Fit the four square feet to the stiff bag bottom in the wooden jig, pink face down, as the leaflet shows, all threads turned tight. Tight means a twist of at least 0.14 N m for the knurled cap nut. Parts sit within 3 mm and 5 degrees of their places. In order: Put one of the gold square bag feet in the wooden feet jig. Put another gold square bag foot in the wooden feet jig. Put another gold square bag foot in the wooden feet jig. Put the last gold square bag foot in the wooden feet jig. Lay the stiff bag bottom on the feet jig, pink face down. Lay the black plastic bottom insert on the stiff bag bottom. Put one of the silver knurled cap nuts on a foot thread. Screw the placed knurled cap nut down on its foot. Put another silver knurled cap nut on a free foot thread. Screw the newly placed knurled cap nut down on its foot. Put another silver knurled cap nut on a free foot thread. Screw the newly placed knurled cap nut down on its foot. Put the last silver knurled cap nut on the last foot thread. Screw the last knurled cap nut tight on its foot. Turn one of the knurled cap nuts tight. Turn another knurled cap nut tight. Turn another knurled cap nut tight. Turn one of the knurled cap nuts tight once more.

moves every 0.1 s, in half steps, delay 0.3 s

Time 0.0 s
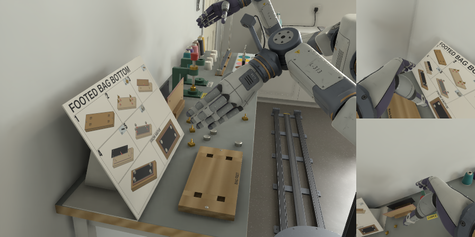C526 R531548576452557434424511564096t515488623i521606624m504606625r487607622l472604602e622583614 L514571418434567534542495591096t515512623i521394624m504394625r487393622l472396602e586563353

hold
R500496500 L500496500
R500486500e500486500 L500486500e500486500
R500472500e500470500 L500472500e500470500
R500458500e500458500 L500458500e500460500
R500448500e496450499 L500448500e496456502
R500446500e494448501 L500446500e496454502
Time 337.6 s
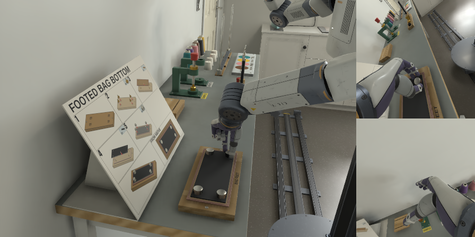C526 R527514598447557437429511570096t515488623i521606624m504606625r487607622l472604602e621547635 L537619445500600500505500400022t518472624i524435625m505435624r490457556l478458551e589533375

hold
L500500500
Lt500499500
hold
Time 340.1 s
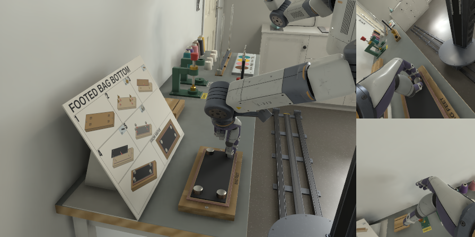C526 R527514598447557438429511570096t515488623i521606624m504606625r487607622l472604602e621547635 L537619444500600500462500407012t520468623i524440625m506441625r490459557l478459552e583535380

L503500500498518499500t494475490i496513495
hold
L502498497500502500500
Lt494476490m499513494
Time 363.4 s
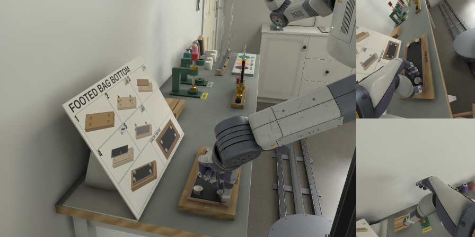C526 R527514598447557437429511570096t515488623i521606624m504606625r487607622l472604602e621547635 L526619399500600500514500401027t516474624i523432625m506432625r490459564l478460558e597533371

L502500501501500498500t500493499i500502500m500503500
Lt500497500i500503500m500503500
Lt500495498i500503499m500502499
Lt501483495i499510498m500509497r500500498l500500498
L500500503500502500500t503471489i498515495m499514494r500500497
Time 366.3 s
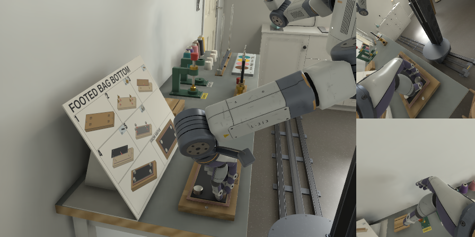C526 R527514598447557437429511570096t515488623i521606624m504606625r487607622l472604602e621547635 L525619400500600500442500419013t519467624i524438625m506441624r490457556l478458551e580537383

L502498497498434499500t501503500i500496500m500497500e548488459
L501498498500430500500t501504500i500494500m500495500
L501498498502428501500t499505500i500494500m500493500r500502504l500502504
L500498500500432503500t497504500i500497500m500494500l500501503
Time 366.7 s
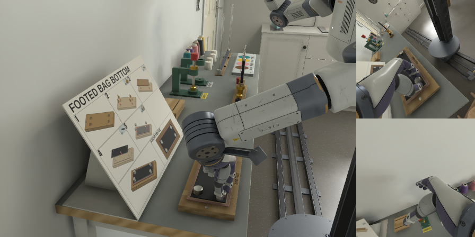C526 R527514598447557437429511570096t515488623i521606624m504606625r487607622l472604602e621547635 L526619400501600500463500407016t518470624i524438625m506439625r490457556l478458551e584537380

L500500500500454500500t497502500m500497500r500502507l501502506
L500500500500480500500r500500504l500501503
Lr500500502l500500503
Lt499500500r500500502l500500502
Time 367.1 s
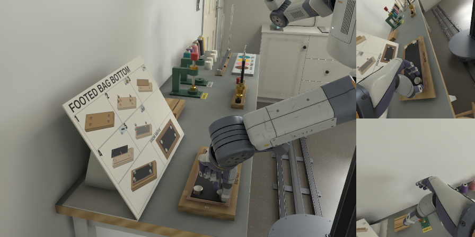C526 R528514598447557437429511570096t515488623i521606624m504606625r487607622l472604602e621547635 L526618400500600500505500400027t518474624i524432625m506433625r490459559l478460553e595534372

hold
Lr500500502
Lr500500502l501500501
hold
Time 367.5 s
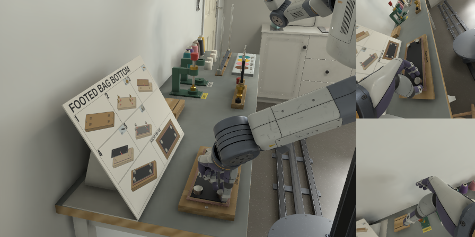C526 R527514598447557437429511570096t515488623i521606624m504606625r487607622l472604602e621547635 L526619400501600500514500401028t516475624i524432625m506432625r490459563l478460558e597534371

hold
Lt500489500i499511500m500511500r500501501l500501501
Lt500493499i499503500m500502500r500501500
L503500500t500497500i500504500m500503500
Lt500496499i500503499m500502499
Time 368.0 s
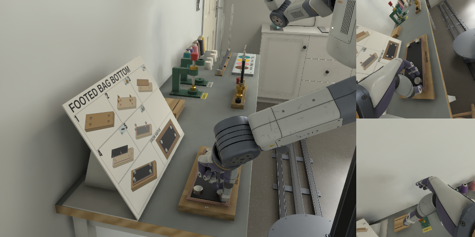C526 R527514598447557437429511570096t515488623i521606624m504606625r487607622l472604602e621547635 L526619400501600500514500401027t515474624i524432625m506432625r490459565l479460559e597534371

L500500500502502501500t501483495i499510497m500509497r500499498l500499498
L500500500502504501500t503472489i498515495m499514494r500500497l501500497
L500500500500514500500t504469486i497516494m499515493l501499497e487496507
L499498502500524500500r500500497l501499497
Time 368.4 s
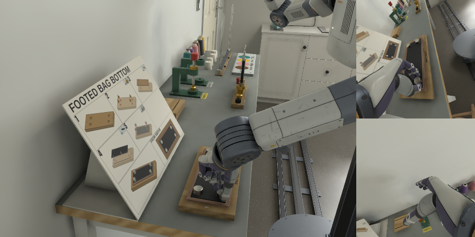C526 R528514598447557437429511570096t515488623i521606624m504606625r487607622l472604602e621547635 L526619399500600500514500401017t515469624i524438625m506437625r490460566l479461560e597534371

L499498502500530500500t503471487r500500497
L499498502500530500500l500500498
L499498502500530500500r500500497l500500498
L499498502500528500500
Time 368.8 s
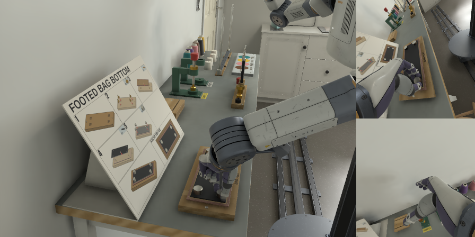C526 R528514598447557438429511570096t515488623i521606624m504606625r487607622l472604602e621547635 L526619399500600500502500400012t517466623i524439625m505438625r490460562l479460556e595534372

L502500501500530500500t498472488r500499497l500499498
L502500501498530499500
L502500501498530499500t495473488m501512495l500499498
L500498500500530500500m501511495r499499499
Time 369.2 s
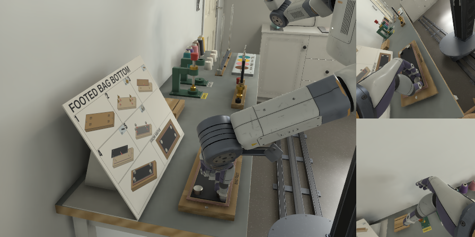C526 R527514598447557438429511570096t515488623i521606624m504606625r487607622l472604602e621547635 L526619399500600500481500402012t520466624i523439625m505440624r490460559l479460553e590535375

L501498498500530500500
L501500498500532500500t493474489l500499499e475498521
L501500498498532499500t492474489i498515495m500511495r500499499
L501498498498528499500
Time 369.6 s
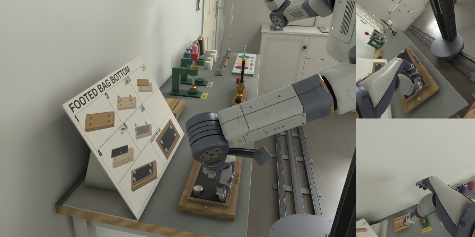C526 R527514598447557438429511570096t515488623i521606624m504606625r487607622l472604602e621547635 L526619399500600500460500408012t521466624i523439625m506440625r490459557l478459551e586537379

L501500498500518500500t490475489m500510495r500499499
L501500498500508500500i498515494
Lt488477490i498514495
hold
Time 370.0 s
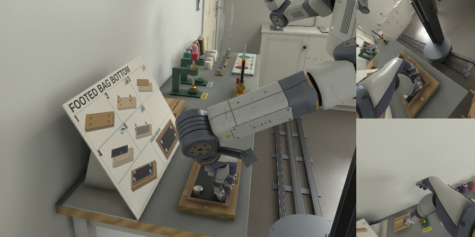C526 R527514599447557437429511570096t515488623i521606624m504606625r487607622l472604602e621547635 L526619399500600500443500418011t521466624i524439626m505440625r490458556l478458551e581537383

hold
L502500501500474500500t495489496i498506498m501505498
L502500501500446500500t501500500i499500500m500501500
L500498500500432500500t501502500i500497500m500498500
L500498500500430500500t501503500i500495500m499496500e548482459
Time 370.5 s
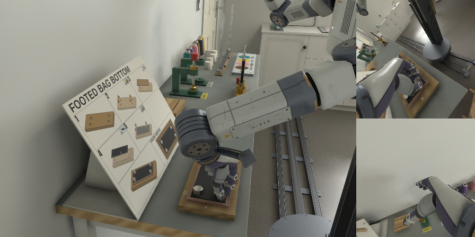C526 R527514598447557437429511570096t515488623i521606624m504606625r487607622l472604602e621547635 L526619399500600500442500419011t521466623i525440625m505440624r490457556l478458551e581537383

L500500500500430500500t499505500i500493500m500494500r500501502l500501501
L499500502500434500500t496506500m501494500r500503503l501503503
L500498500502458501500t495504500i499497500m502497500r500502506l500501504
L500498500502484501500r500501504l501502504
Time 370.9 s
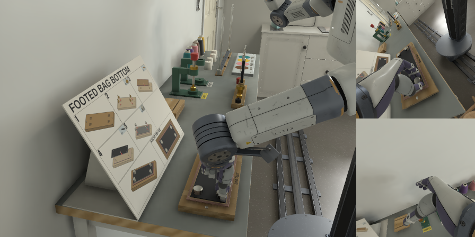C526 R528514598447557437429511570096t515488623i521606624m504606625r487607622l472604602e621547635 L526619399500600500482500402017t521469624i525437625m505437625r490457556l478458551e590535376

L500500500500496500500r500500503l501501506
Lr500500502
Lt499500501r500500502
Lr500500502
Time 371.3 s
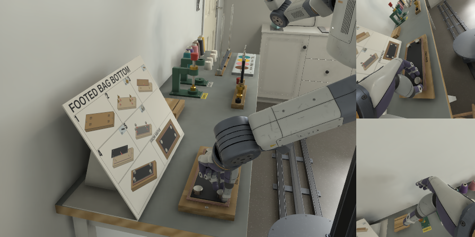C526 R528514598447557437429511570096t515488623i521606624m504606625r487607622l472604602e621547635 L526618399500600500514500401027t517474624i524432625m506432625r490460561l478460554e597533371

Lr500500502l500500501
Lr500500502
Lr500500502
Lt500494500i500511500m500510501
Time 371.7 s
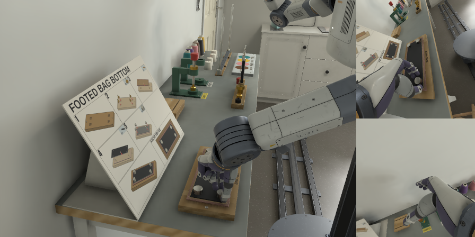C526 R527514598447557437429511570096t515488623i521606624m504606625r487607622l472604602e621547635 L526618399500600500514500401027t516474625i524432625m506432625r490460563l479461559e597533371

L502502501
L502502501500502500500t500494500i500506500m500505500
Lt500498499i500502499m500502499
Lt501486496i499506498m500506497r500500499l500500499
Lt502477492i498512496m499512495r500500497l501500497
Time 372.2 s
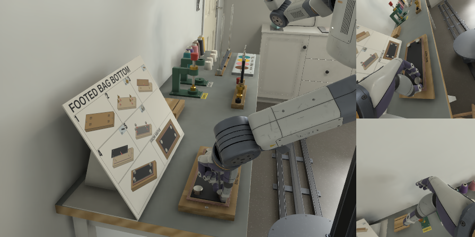C526 R527514598447557437429511570096t515488623i521606624m504606625r487607622l472604602e621547635 L526618400500600500514500401017t515470625i524438626m506438626r490460566l479461560e597533371

L501500498500508500500t503472488i497515494m499514493
L500498500500518500500t502473489r500500497
L500498500500526500500t502474490i497515495r500500497l501500497
L500498500500530500500m500513494
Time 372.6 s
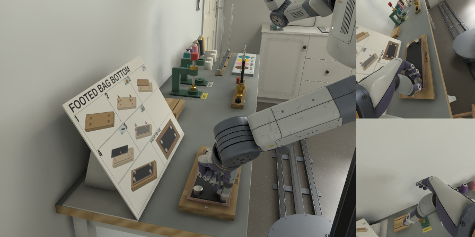C526 R527514598447557437429511570096t515488623i521606624m504606625r487607622l472604602e621547635 L526619400500600500513500401013t516468624i524440626m506440626r490460564l479461558e597533371

L500500500500530500500r500500497
L501500498500530500500t499475490m500512495r500500497l500500498
L501500498500530500500t498477491i498514494m500510495l500500498
L503498500500530500500t497478492i498514495m500509496r500499498
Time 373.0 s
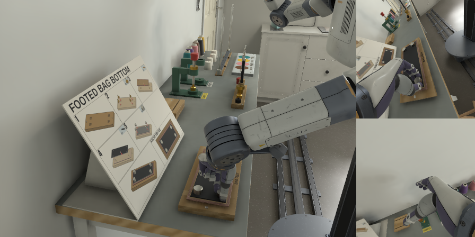C526 R527514598447557438429511570096t515488623i521606624m504606625r487607622l472604602e621547635 L526619400500600500494500400013t518468624i524439626m506441625r490460561l480461555e593535373

L503498500498530499500t496480493i498513495r500499498l500499498
L503498500498530499500t495480493e475498518
L504498498500530500500t494481493m501507497r499499499
L504498498500530500500l500499499
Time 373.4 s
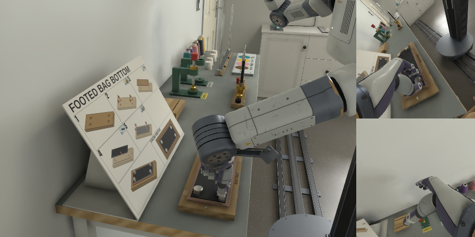C526 R527514598447557438429511570096t515488623i521606624m504606625r487607622l472604602e621547635 L525619400500600501476501403012t519468624i525439626m505442625r490460558l479461553e588536377

L504498498498524499500
L505498497i497513496m500504498r500498499l500499500
Lt494482493i497512496l500499500
Li497513495
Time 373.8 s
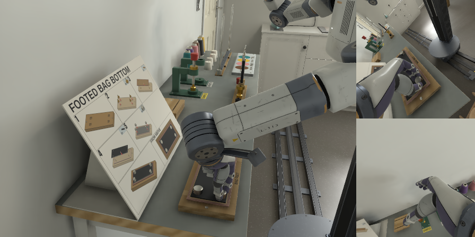C526 R527514599447557437429511570096t515488623i521606624m504606625r487607622l472604602e621547635 L525619400500600501454501411012t518468624i525439626m506443625r490459557l479460551e584537380

Lt494482494i497514495
L505500497500496500500t495486496i498511497m501503499
L505500497500466500500t499495499i500504500m500501500
L505498497498434499500t503501500i500499500m500499500
L505498497498414499500t505503500i500496500m499496500e567480448
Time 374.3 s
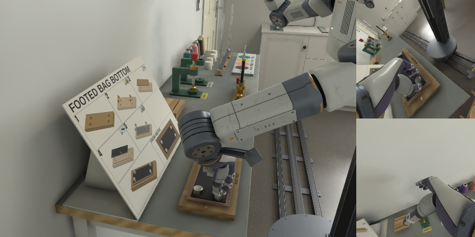C526 R527514598447557437429511570096t515488623i521606624m504606625r487607622l472604602e621547635 L525619400500600500452500412012t517468624i524438626m505443625r490457556l478458551e582537381

L505500497500416500500t505505500i500494500m500495500
L501498498502444501500t502507499i499493499m500491499r500502504l501502502
L500498500502474501500t499504500i499496499m501491499r500501504l501502505
Lt498501500i499499499m501493499r500502507l500501504
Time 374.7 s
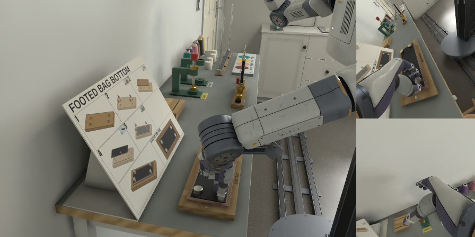C526 R527514598447557437429511570096t515488623i521606624m504606625r487607622l472604602e621547635 L526619399501600500495500400018t516470624i524436626m505439626r490457556l478458551e591535375

Li500501500m501498500l500501503
Lm501501501r500501505l500500502
Lm500502501r500500502
Lr500500502l500500502
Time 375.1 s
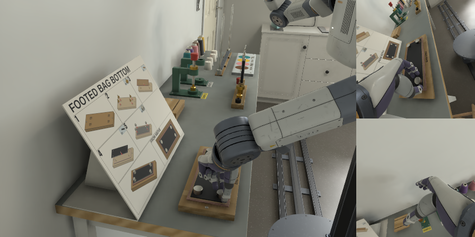C526 R527514598447557437429511570096t515488623i521606624m504606625r487607622l472604602e621547635 L526618399500600500513500401029t516475624i523431625m506430625r490459562l478460555e597534371

hold
Lr500500501l500500502
Lt500489500i500511500m500511500l501500502
L502502501t500493499i500504499m500504499l501500501
Lt500497500i500504500m500504500
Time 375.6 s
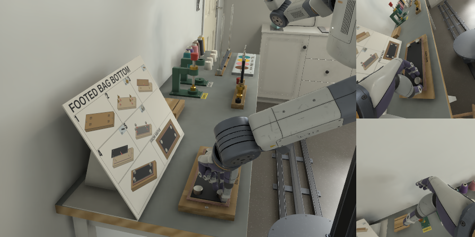C526 R528514598447557437429511570096t515488623i521606624m504606625r487607622l472604602e621547635 L526618399500600500514500401027t515474624i524432626m506432626r490460565l478461558e597534371

Lt500495499i499504499m500503499
L502500501500502500500t501483495i499511498m500510497r500500498l500500498
Lt503472489i498516495m499515494r500500497
L500500500500508500500t504468486i497516494m499515493l501500497
